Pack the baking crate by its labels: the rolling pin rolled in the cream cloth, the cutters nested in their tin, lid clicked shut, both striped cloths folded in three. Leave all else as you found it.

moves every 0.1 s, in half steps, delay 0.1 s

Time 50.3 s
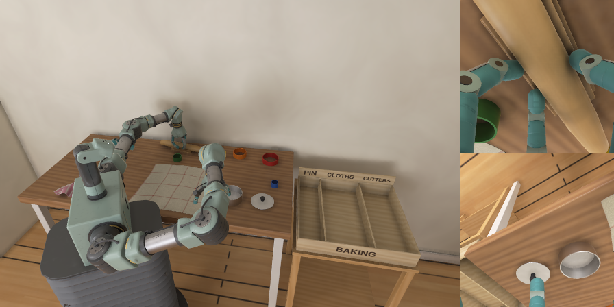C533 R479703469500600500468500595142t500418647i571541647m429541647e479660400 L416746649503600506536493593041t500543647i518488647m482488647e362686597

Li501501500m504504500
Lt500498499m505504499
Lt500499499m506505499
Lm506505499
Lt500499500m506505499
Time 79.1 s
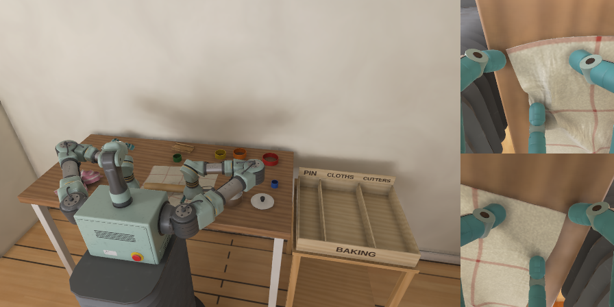C533 R451750511500600500449500414066t500459646i536520647m464521646e520688500 L373750524500600500472500596067t500542647i535479647m464479646e305681537

R500506500 L500506498
hold
Lm500500501
Lt500499500
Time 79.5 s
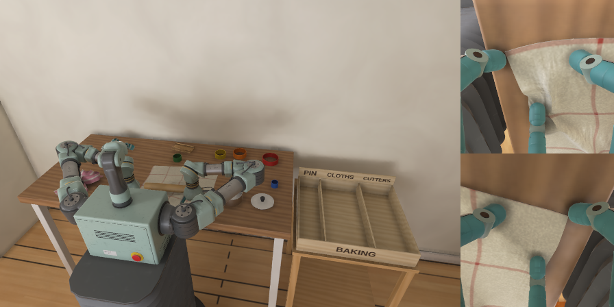C533 R451751511500600500449500414066t500459646i536520647m464521646e520689501 L373751524500600500472500596067t500542647i535479647m464479646e305682537

hold
Rt500504500i496498500m503498500 Lt500496500i496502500m503502500
R498500500t500511500i489494500m510494500 L500502500t500488500i489506500m510506500
R498500501t500512500 L502502500t500488500
R497500503t500507500i495497500m510494500 L503502503t500493500i491505500m510506500
R497500503t500505500i496498500m503498500 L503502503t500496499i495503498m504503499
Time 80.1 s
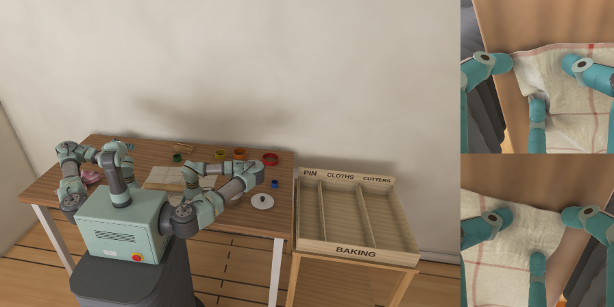C533 R450751511500600500449500414049t500468646i528516647m471517646e520689501 L374751524501600500472500596049t500532647i528484647m471483646e305682537

R497500503m503498500 L503502503t500493498i491505497m508505497
R497500503t500503499i495497498m503498499 L503500503t500491498i491506497m509505497
R497500503t500506498i491495497m507495498 L503500503m507504498
R495500503t500507498i490494496m508495497 L505498503t500495499i495503498m505503499
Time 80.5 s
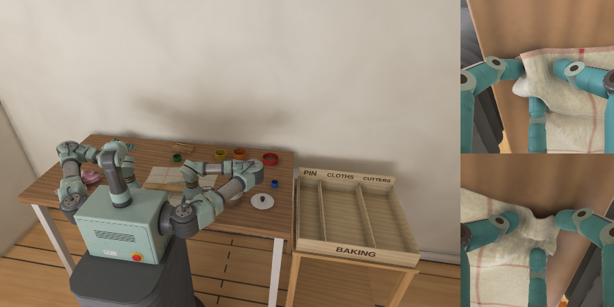C533 R450751512500600500448500414038t500473646i524514646m476514646e519689501 L374751525500600500472500596030t500524645i519489644m480489644e306682538

R495498503m507496498 Lt500498500i498501500m502501500
R495498503i497498499m504498499 L506498501t500500501i500499501m500500501
R497498503t500501501i500500501m500500501 L503498503i502499502m498499502
R497498503t500499501i502501502m498501502 L505498503t500501501i502499502
